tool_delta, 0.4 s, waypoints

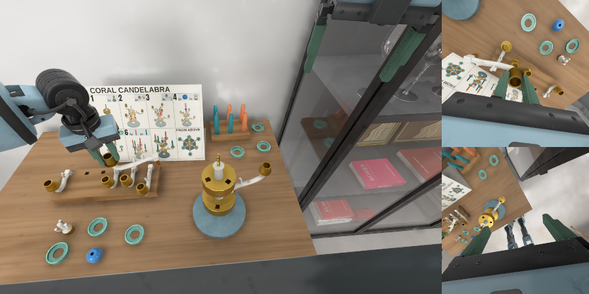R 209 162 314, 1 100 0, 97 -1 -25, 110. L -306 428 333, -1 100 1, -91 0 -40, 27. Base. Camera 664, 0 75 66, 100 0 0

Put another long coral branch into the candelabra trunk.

R500500500 L515423507501500571473 B500500500
